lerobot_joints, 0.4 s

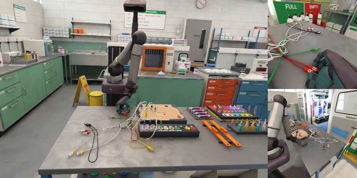R joints -43 43 -3 144 63 -50 55, 375 76 -2, 49 22 -85, 45 -89 3, 8, tips 19 30 107, 18 62 108, 7 45 62, -11 43 56, -22 42 51. Torso joints 699. Base. Camera 1384 43 506, -95 9 -30, 7 100 5
{"j1.pos": -43.1, "j2.pos": 43.4, "j3.pos": -3.0, "j4.pos": 144.2, "j5.pos": 62.8, "j6.pos": -50.0, "j7.pos": 55.2, "grip.pos": 9, "thumb_x.pos": 19.1, "thumb_y.pos": 30.1, "thumb_z.pos": 106.8, "index_x.pos": 18.3, "index_y.pos": 61.7, "index_z.pos": 108.0, "middle_x.pos": 6.7, "middle_y.pos": 44.9, "middle_z.pos": 62.2, "ring_x.pos": -10.6, "ring_y.pos": 42.8, "ring_z.pos": 55.7, "little_x.pos": -22.1, "little_y.pos": 41.7, "little_z.pos": 50.7, "t1.pos": 699.3, "forward.pos": 0.0, "left.pos": 0.0, "turn_left.pos": 0.0}

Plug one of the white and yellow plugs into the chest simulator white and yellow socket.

{"j1.pos": -43.3, "j2.pos": 43.8, "j3.pos": -2.6, "j4.pos": 145.0, "j5.pos": 62.4, "j6.pos": -50.7, "j7.pos": 56.6, "grip.pos": 0, "thumb_x.pos": 18.2, "thumb_y.pos": 37.1, "thumb_z.pos": 103.3, "index_x.pos": 19.8, "index_y.pos": 51.9, "index_z.pos": 103.8, "middle_x.pos": 6.8, "middle_y.pos": 44.1, "middle_z.pos": 62.7, "ring_x.pos": -10.8, "ring_y.pos": 43.0, "ring_z.pos": 55.3, "little_x.pos": -21.7, "little_y.pos": 41.7, "little_z.pos": 50.8, "t1.pos": 699.2, "forward.pos": 0.0, "left.pos": -0.1, "turn_left.pos": 0.0}
